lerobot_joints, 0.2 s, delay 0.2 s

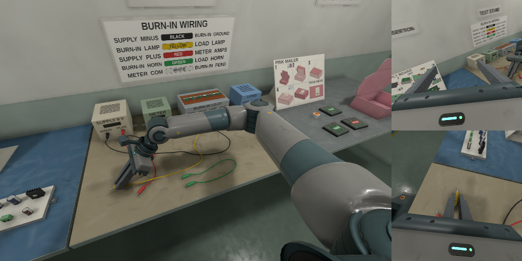R joints 76 25 -88 110 -94 48 -13, 518 113 33, -5 67 -74, 100 7 0, 12. L joints 6 42 65 127 -83 84 -19, 442 520 327, 91 -41 -7, -41 -90 -11, 128. Torso joints 630. Base. Head -22 40. Camera 133 -30 544, 71 -28 -65, -37 -93 0
{"right_j1.pos": 76.5, "right_j2.pos": 25.5, "right_j3.pos": -88.4, "right_j4.pos": 109.7, "right_j5.pos": -94.1, "right_j6.pos": 48.2, "right_j7.pos": -13.4, "right_grip.pos": 9, "left_j1.pos": 5.5, "left_j2.pos": 42.2, "left_j3.pos": 65.1, "left_j4.pos": 127.2, "left_j5.pos": -83.2, "left_j6.pos": 84.0, "left_j7.pos": -19.2, "left_grip.pos": 100, "t1.pos": 629.7, "forward.pos": 0.0, "left.pos": 0.0, "turn_left.pos": 0.0, "pan.pos": -21.8, "tilt.pos": 40.1}

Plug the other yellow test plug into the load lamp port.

{"right_j1.pos": 81.5, "right_j2.pos": 33.3, "right_j3.pos": -86.3, "right_j4.pos": 116.4, "right_j5.pos": -93.1, "right_j6.pos": 49.7, "right_j7.pos": -5.8, "right_grip.pos": 0, "left_j1.pos": 5.6, "left_j2.pos": 42.5, "left_j3.pos": 65.0, "left_j4.pos": 127.3, "left_j5.pos": -83.2, "left_j6.pos": 84.0, "left_j7.pos": -18.9, "left_grip.pos": 100, "t1.pos": 628.0, "forward.pos": 0.0, "left.pos": 0.1, "turn_left.pos": 0.0, "pan.pos": -21.8, "tilt.pos": 40.1}
